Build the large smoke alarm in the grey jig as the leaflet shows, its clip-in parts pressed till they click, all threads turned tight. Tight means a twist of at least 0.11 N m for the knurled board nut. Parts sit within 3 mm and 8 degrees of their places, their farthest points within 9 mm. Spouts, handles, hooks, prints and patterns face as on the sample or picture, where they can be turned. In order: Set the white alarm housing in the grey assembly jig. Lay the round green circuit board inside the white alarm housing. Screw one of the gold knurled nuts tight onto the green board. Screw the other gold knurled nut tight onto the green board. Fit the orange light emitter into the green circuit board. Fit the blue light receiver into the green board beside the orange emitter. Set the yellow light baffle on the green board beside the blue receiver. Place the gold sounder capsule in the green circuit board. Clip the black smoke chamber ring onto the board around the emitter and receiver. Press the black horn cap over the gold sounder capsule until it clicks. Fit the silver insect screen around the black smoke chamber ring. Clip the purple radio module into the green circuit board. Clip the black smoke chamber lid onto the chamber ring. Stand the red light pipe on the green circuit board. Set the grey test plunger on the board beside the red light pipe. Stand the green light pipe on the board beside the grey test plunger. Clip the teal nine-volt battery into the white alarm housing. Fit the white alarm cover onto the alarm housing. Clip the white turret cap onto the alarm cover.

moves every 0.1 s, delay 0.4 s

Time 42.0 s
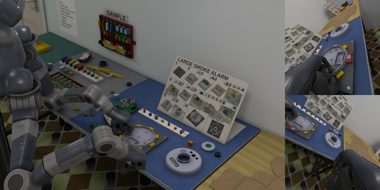C532 R489739502500600500582500557011t517528606i517565608m506543574r490540566l479539560e402721466 L477765588515599492403516517006t517468606i518437607m506457569r490458560l478460554e387752641

L498472515501499501500t500504500i499496500r500501501l500500502
L498477530501498502500t499512500i498488500r500501501
L498485544501496503500t498513501i498487499l501500501e499497512
L498492551501495503500t499510501r500500501
L498497552502495503500t500504500l501501501
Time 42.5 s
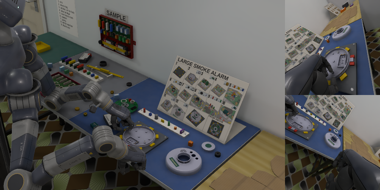C532 R489739502500600500582500557011t517528606i517565608m506543574r490540566l479539560e402721466 L477759589515599493403516516007t517468606i518438608m507457574r490459564l478460558e391751641

L498500552502496504500i500499500
L498500552502496504500
L498500552501495503500
L498502551501495503500
L498506547501496503500
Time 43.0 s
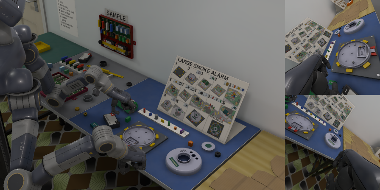C532 R489739502500600500582500557011t517528606i517565608m506543574r490540566l479539560e402721466 L476752612511599496401511510027t516482607i516424607m507456574r490460566l479461559e389750646

L498509541502496503500
L498512527
L499513512
L499509504500499500500
hold
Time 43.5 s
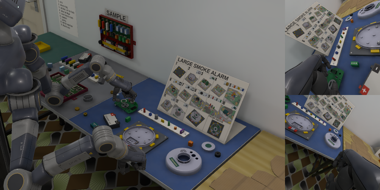C532 R489739502500600500582500557011t517528606i517565608m506543574r490540566l479539560e402721466 L476753639505600498400505502027t516482607i516424607m507456574r490460566l479461560e386750650

L499499500500500500500
hold
L499500500
L499505500
L499510499
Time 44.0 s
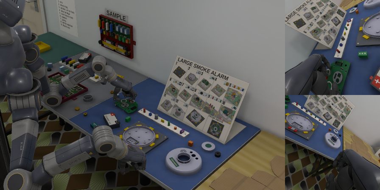C532 R489739502500600500582500557011t517528606i517565608m506543574r490540566l479539560e402721466 L475758647503600500400503499027t516482607i516424607m507456574r490460566l479461560e384751650

L499512500500501500500
L499512501
L499512501
L499510500
L499505500
